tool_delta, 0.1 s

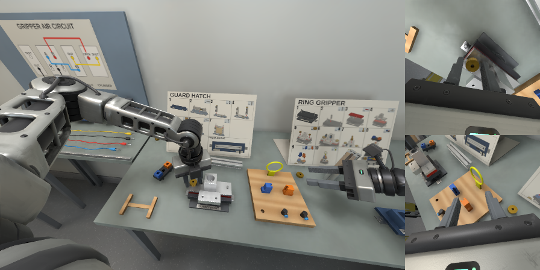R 358 374 267, -67 55 50, 59 0 80, 50. L -32 417 274, 0 100 0, 95 0 32, 35. Base. Head 22 38. Camera 497, 0 61 79, 100 0 0

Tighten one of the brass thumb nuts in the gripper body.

L500501500500500445500 B500500500
